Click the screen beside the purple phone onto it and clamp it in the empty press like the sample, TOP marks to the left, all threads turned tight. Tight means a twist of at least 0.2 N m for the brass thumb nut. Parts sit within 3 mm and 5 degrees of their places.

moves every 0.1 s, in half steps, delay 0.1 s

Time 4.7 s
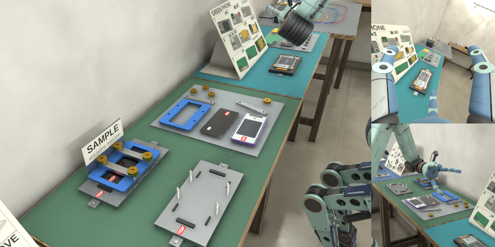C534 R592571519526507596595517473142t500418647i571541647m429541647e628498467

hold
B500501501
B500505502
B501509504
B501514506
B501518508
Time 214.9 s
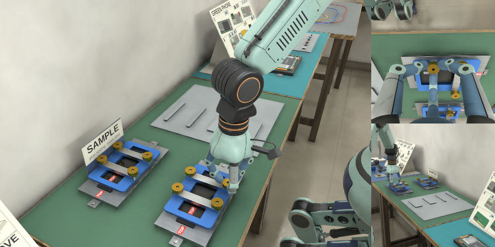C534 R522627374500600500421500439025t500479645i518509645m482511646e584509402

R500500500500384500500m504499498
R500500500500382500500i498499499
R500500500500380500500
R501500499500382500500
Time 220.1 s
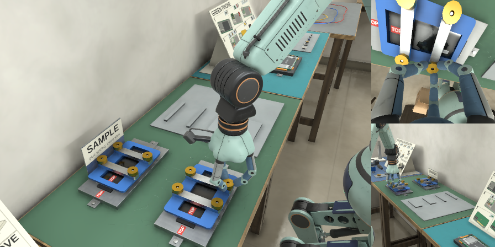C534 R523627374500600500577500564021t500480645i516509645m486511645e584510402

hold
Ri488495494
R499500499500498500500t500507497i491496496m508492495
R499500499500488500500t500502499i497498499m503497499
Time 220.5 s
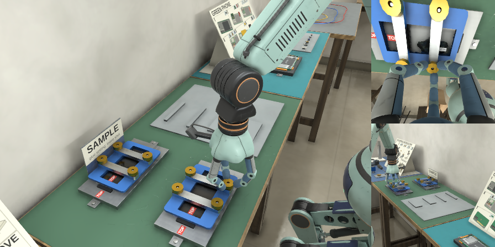C534 R523627374500600500579500561021t500480645i516509645m486510645e584510402

R499502499500472500500t500499500i501500500m499500500
R499502499500438500500
R500500500500406500500
R500500500500392500500
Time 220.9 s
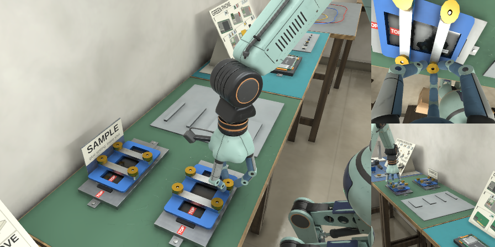C534 R522627374500600500563500578025t500479645i517511645m484511645e583510402

R500500500500392500500
R500500500499392499500
R501500499499390499500i499498499m502500499
R500500500500390500500
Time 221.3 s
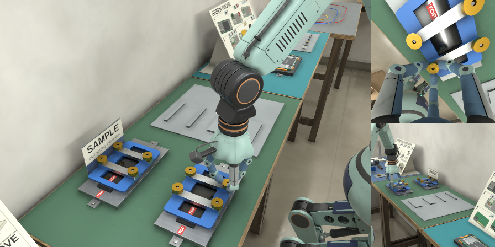C534 R523627374500600500486500599025t500479645i518511645m484511645e583510402

R499500499500390500500t500501500
R499500499499390499500i498497499m502501500
R501500499499390499500
R501500499500390500500i498497499
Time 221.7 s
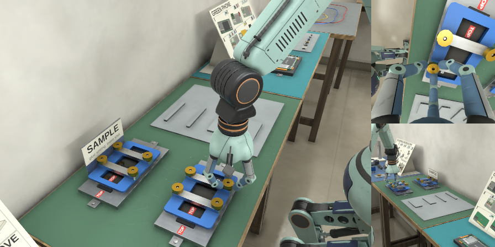C534 R522627374500600500413500549025t500479645i518510645m484512645e583510402

R500500500500388500500i498497499m503499499
R500500500499390499500
R500500500499390499500
R500500500500390500500i498497499
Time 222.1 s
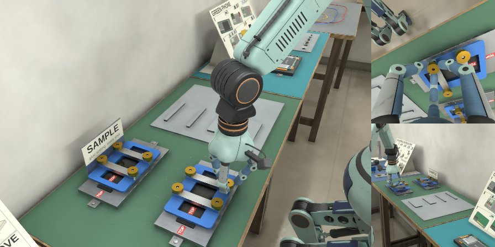C534 R522627374500600500405500468024t500479645i518509645m484512645e583510402

R501500499500390500500m504499498
R501500499500388500500i497497499
R501500501500388500500
R501500501500390500500
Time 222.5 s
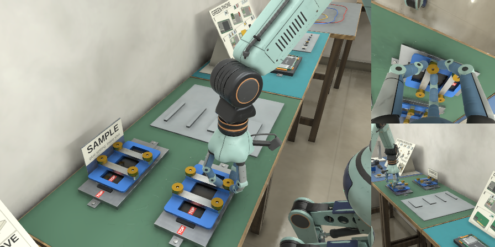C534 R522627374500600500450500413024t500479645i517509645m484511645e584510402

R500500500499392499500i498498499m505499498
R500500500499390499500
R501500501500390500500
R501500501500388500500i497499498m505499498
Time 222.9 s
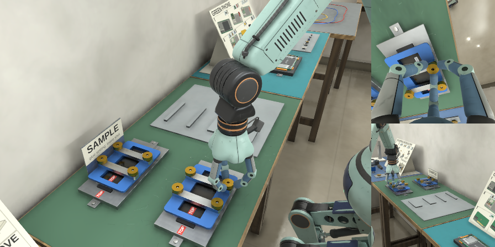C534 R522627374500600499530499404024t500479645i517508645m484511645e583510402

R500500500500390500500
R500500500500390500500
R500500500500392500500m506498498
R500500500500390500500
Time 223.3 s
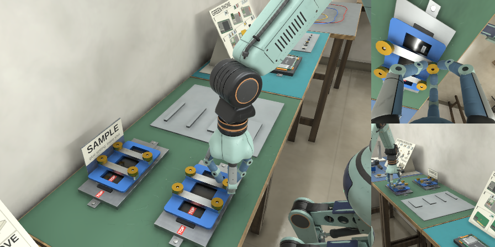C534 R522627374500600500591500458024t500479645i517509645m484511645e583510402

R500500500500398500500i497499499
R500500500500436500500
R500500500500476500500t500501499
Ri497499499
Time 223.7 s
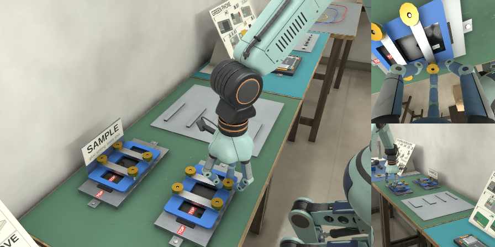C534 R522627374500600501597500524023t500479645i517509645m485511645e583510402

hold
Rt500499501i499501501m500499501
R500500500500502500500t500502500i496499499m503497499
R500502500t500506498i492496497m507494497
R500502500500502500500t500505498m507495497
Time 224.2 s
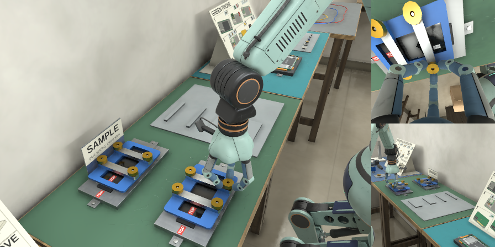C534 R522627374500600501597500526024t500479645i517509645m484510645e583510402

R500502500500504500500t500505498i491496496m508495496
R500502500500512500500t500505498i492496496
R500502500500524500500
R500500500500560500500t500506498i491496496m509494496
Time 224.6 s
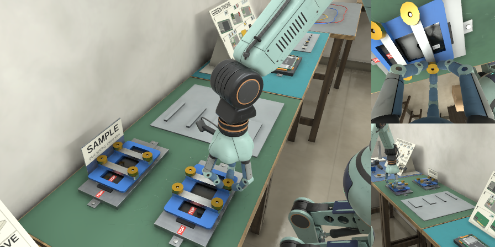C534 R523628374500600501598500521022t500480645i517509645m485510645e583510402

R500500500500598500500t500508497i489495495m510493495
R500502500500616500500t500509496i487495494m511492494
R499502501500620500500
R499500501500618500500m512492494
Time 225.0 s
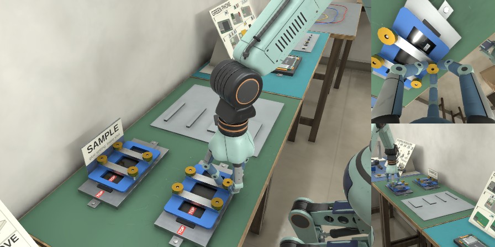C534 R523628374500600500591500460021t500480645i516508645m485510645e583510402

R501500501501618501500m512492493
R501500501501618501500
R501500501500620500500
R501500501500618500500
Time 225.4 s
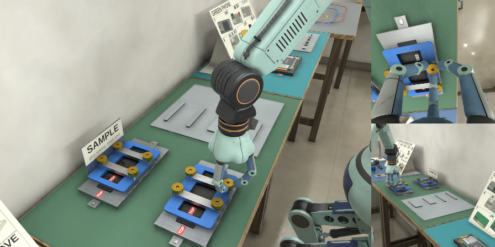C534 R522628374500600500526500404021t500480645i516509645m485510645e584510402

R501500501500618500500
R501500501500620500500
R501500501500620500500
R503500500500618500500
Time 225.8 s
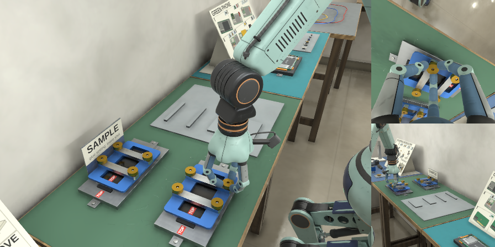C534 R522628374499600500433499426021t500481645i516509645m485510645e584510402

R503500500500618500500
R503500500500618500500
R503500500500618500500
R503500500500618500500
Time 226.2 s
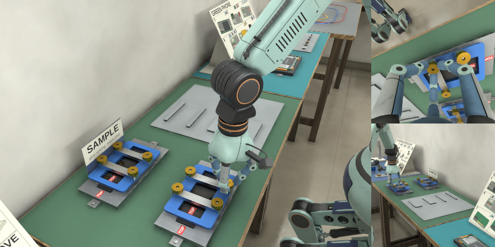C534 R522628374499600500400499494021t500481645i516509645m485510645e584510402

R501500499500618500500
R501500499500620500500
R501500499500618500500
R501500499500618500500
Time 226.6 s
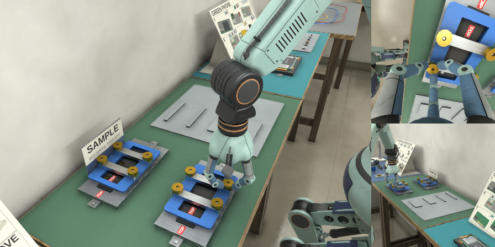C534 R522628374500600500433499574021t500481645i516509645m485510645e583510402

R501500499500618500500
R501500499500620500500
R501500499500620500500
R501500499500618500500
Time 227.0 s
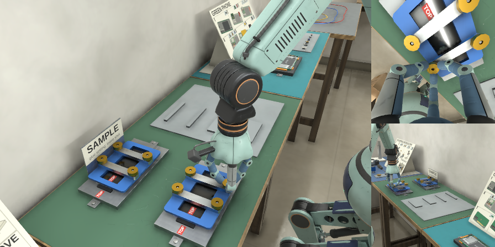C534 R522628374500600500515500599021t500481645i516509645m485510645e583510402

R501500499501612501500
R500500500501570501500
R500500500500524500500
hold
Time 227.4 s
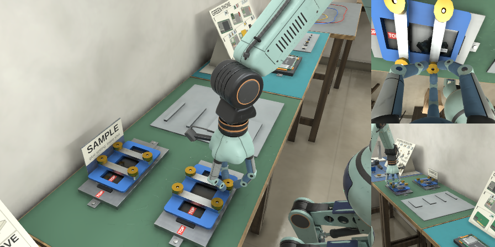C534 R523628374500600500577500563021t500481645i516509645m485510645e583510402

hold
R500500500500490500500t500504498i493497497m506496497
R500500500500472500500t500499500i499500500m501500500
R500500500500434500500i501500500m499501500
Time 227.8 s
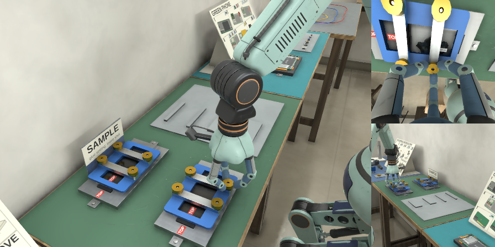C534 R523628374500600500577500564021t500480645i516509645m485510645e583510402

R500500500500400500500i501500500
R500500500500386500500
R500500500499382499500
R500500500499382499500
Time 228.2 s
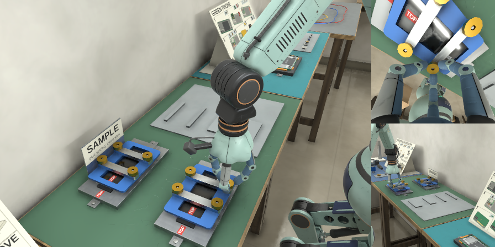C534 R522628374500600501522500597025t500479645i518510646m484511645e583510402

R500500500500380500500
R501500499500382500500i499498499
R500500497499382499500
R499500499499380499500i498497499
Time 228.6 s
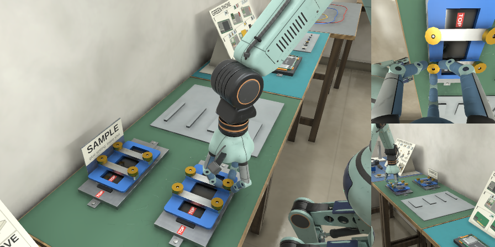C534 R523628374500600500438499579025t500479645i518511646m483511645e584510402

R500500500500380500500t500501500m502499500
R500500500500382500500
R500500500500382500500i498498499m503499499
R500500500499382499500
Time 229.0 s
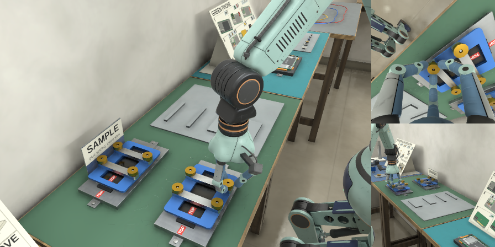C534 R522628374500600500400500490025t500480645i518509645m482510646e583510402

R500500500499382499500
R500500500500382500500i498498499m504500499
R500500500500382500500m505500498
R501500499500380500500i497498499
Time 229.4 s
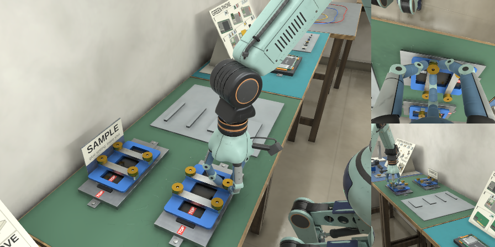C534 R522628374500600500435500424024t500480645i518509645m482510645e583510402

R501500499500382500500
R500500500500380500500m505500498
R500500500500382500500
R501500501500382500500t500501499m506501498
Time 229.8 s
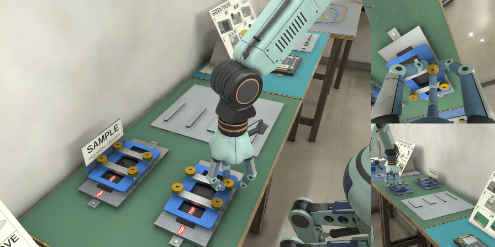C534 R522628374500600500530500405024t500480645i518509645m483510645e583510402

R501500501500382500500
R500500500500382500500
R501500499500380500500i497499499m506500498
R500500500500382500500t500502500
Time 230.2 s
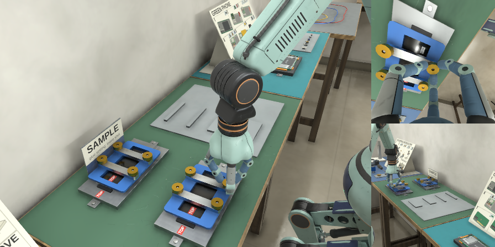C534 R522628374500600500593500463024t500479645i518509645m485512645e583510402

R500500500499390499500m504498498
R500500500500432500500
R500500500500474500500m504497498
Rt500503499
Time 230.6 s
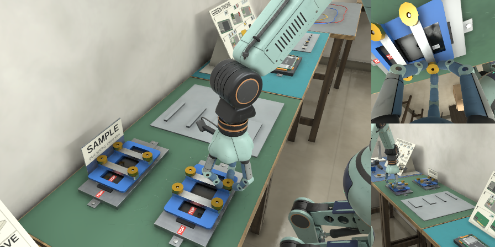C534 R522628374500600500597500524023t500479645i517510645m485512644e583510402

Rm503497499
Rt500501500i499499499m499498500
Rt500504498i493496497m504495498
R500502500500502500500t500509496i488493494m510492495
Rt500511495i486492493m513492493
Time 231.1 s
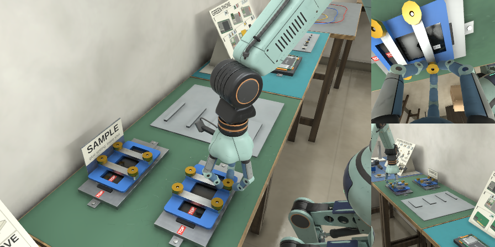C534 R523628374500600500597500525022t500480645i516510645m485510644e583510402

R500502500500504500500t500510496m512492494
R500500500500512500500
R500500500500524500500
R500502500500560500500
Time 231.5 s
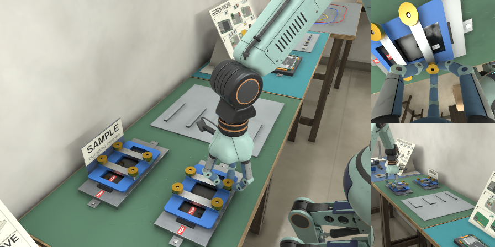C534 R523628374500600500598500519021t500480645i516509645m486510644e583510402

R500500500500598500500
R500500500500616500500
R500502500500618500500
R500500500501620499500
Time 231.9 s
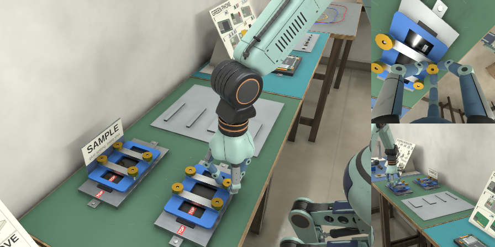C534 R523628374500600499587500450021t500480645i516509645m486510645e583510402

R499500501501620499500
R499502501500618500500i489492494m512493493
R501500501501620501500
R501500501500620500500
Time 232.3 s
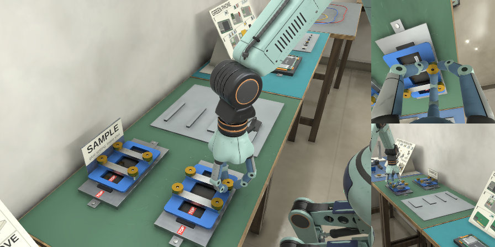C534 R522628374500600500515500401021t500480645i516509645m486511645e583510402

R501500501500618500500
R501500501500618500500
R501500501500618500500
R501500501500618500500
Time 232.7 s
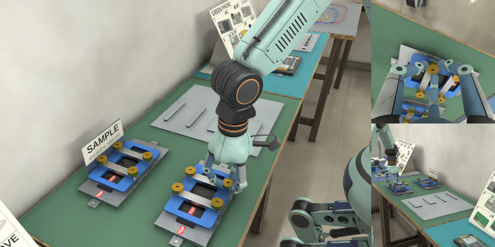C534 R522628374499600500425499434021t500481645i516509645m486512644e583510402

R503500500500618500500i487493494m512490493
R503500500500618500500
R503500500500620500500
R503500500500618500500
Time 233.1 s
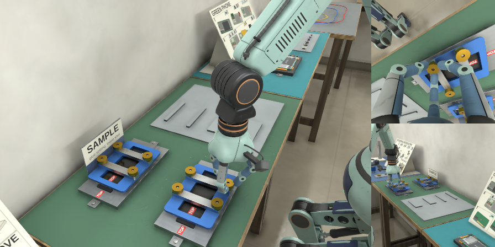C534 R522628374499600500400499506021t500481645i516510645m486511644e583510402

R501500499500618500500
R501500499500620500500
R501500499500620500500
R501500499500618500500
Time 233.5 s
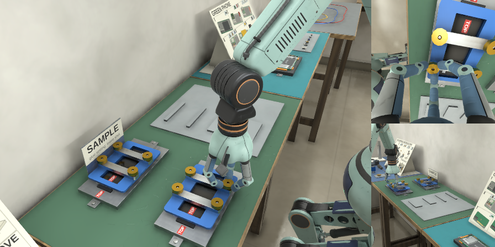C534 R522628374500600500442500581021t500481645i516510645m486511644e583510402

R501500499500618500500
R501500499500618500500
R501500499500620500500
R501500499500620500500
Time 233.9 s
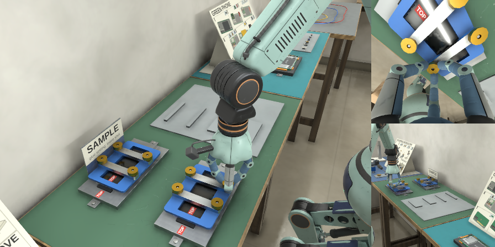C534 R522628374500600500526500596021t500481645i516509645m486511644e583510402

R500500500500610500500
R500500500500570500500
hold
hold
